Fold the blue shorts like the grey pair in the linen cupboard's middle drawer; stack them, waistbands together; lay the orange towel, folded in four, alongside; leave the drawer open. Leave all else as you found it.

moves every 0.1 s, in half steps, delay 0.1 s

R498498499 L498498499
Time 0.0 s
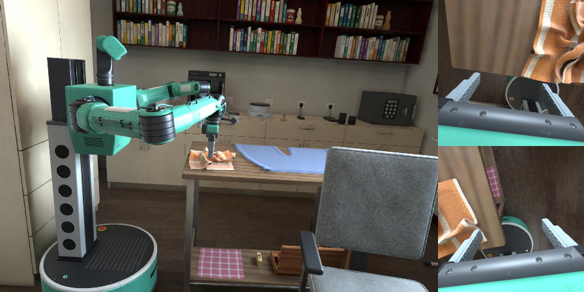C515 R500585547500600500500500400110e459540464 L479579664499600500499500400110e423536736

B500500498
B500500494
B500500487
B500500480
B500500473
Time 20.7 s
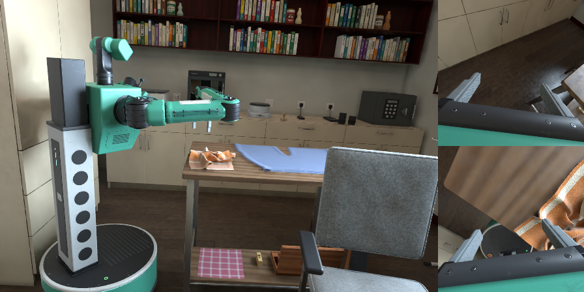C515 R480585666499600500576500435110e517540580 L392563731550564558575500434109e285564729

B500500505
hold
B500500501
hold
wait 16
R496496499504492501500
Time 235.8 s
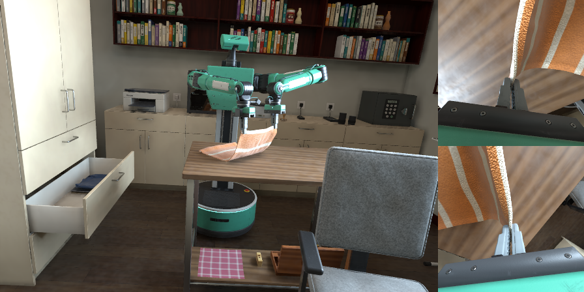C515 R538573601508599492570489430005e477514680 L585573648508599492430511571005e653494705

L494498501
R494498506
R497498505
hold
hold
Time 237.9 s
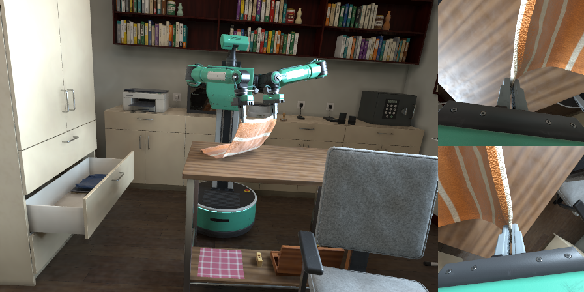C515 R536558603513598487569482430005e465505679 L583558649513598487431519570005e652486707

R492440509493500493500e478470504 L493440507493500493500e488468504
R492440509493500493500e478468504 L492440509493500493500
R492438509493500493500 L492438509494500491500
R492438509493500493500 L492438509494500491500
R492440509491500492500 L492440509491498492500
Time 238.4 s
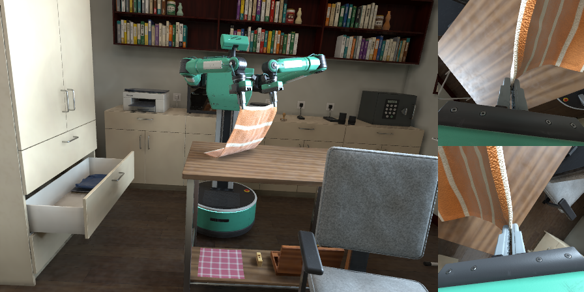C515 R535541604519596481568473432005e457496680 L582542650519596480433527569005e650478709

R492440509491500492500 L491440510491498492500
R489440509491500492500 L491438510491500492500
R489438509491500492500e476474508 L491440510491500492500e483468508
R491438510491500492500e479474510 L491440510491500492500e483466508
R491438510491500492500e482478509 L493438510492500490500e483468508
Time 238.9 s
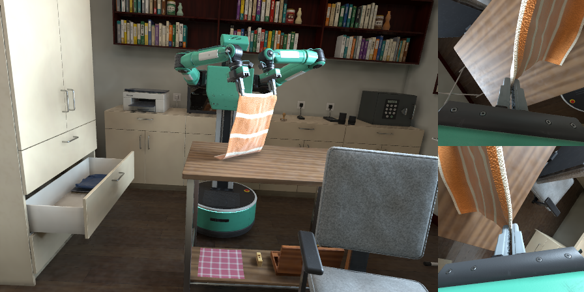C515 R533525606526593473565463434005e449489682 L580526652526593473435537566005e647470712

R492440509493500493500e486482507 L494438508492500490500e484472506
R493440507493500493500e490480508 L493440507493500493500e484474506
R494444506494500494500 L493444507494500494500e486474507
R494450506496500495500 L496450507494500494500
R497460505496500495500 L497460505
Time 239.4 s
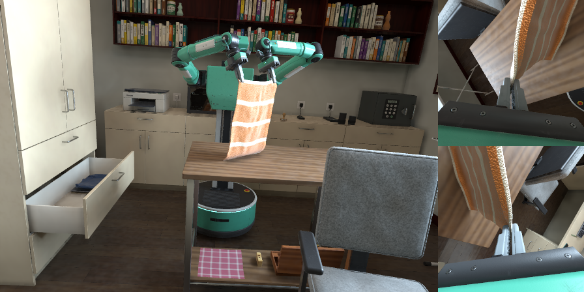C515 R531510608532589468563454437005e445483685 L578510654532589468438546563005e643462714

R498472503 L498472503497500498500
R499484502 L498484503
hold
hold
hold
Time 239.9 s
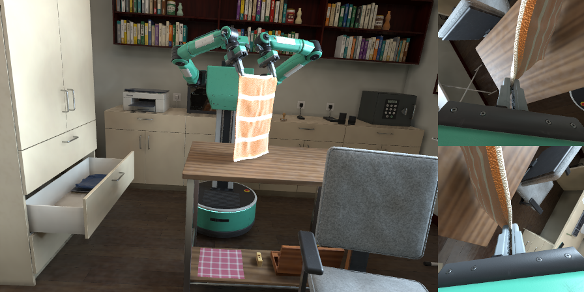C515 R531504608534588466562452437005e445481686 L578504654534588466438548562005e642460716

R496498502498500499500
hold
hold
hold
hold
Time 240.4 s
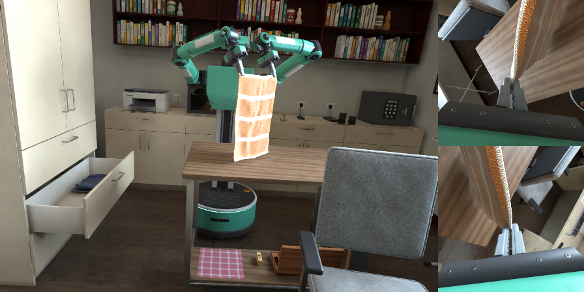C515 R531504608534588466562452438005e444481686 L578504654534588466438548562005e642460716

R498496503
hold
hold
R498498503
hold
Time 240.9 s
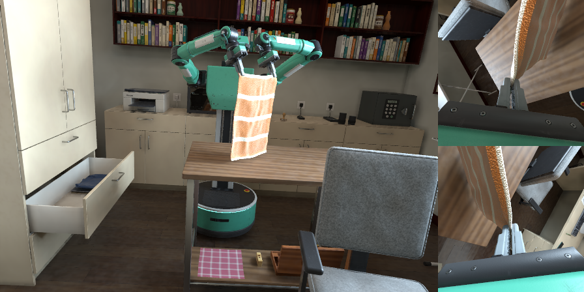C515 R531503608534588466562452438005e444481686 L578504654534588466438548562005e642460716

hold
hold
hold
hold
hold
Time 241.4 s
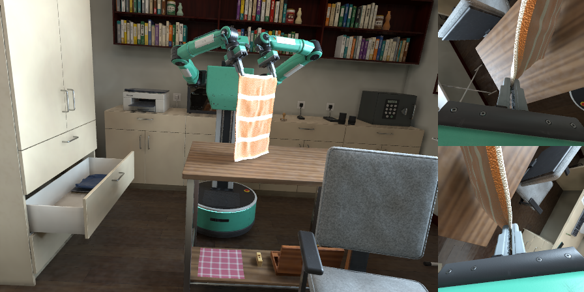C515 R531503608534588466562452438005e444481686 L578504654534588466438548562005e642460716

hold
hold
hold
hold
hold
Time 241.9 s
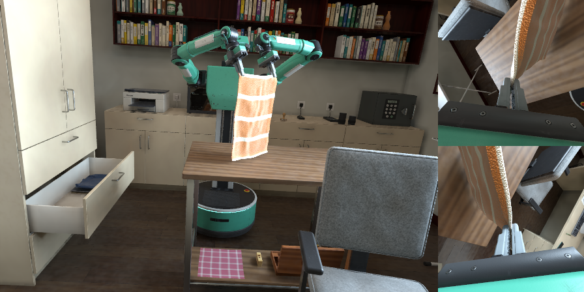C515 R531504608534588466562452438005e444481686 L578504654534588466438548562005e642460716

hold
hold
hold
hold
hold
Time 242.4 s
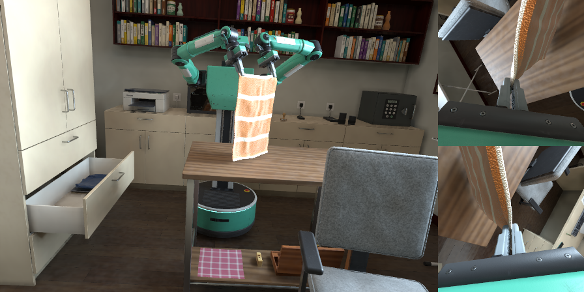C515 R531504608534588466562452438005e444481686 L578504654534588466438548562005e642460716

hold
hold
hold
R497498505 L497498505
R489504512 L489502512
R479512520499500502500 L479510520500500500500
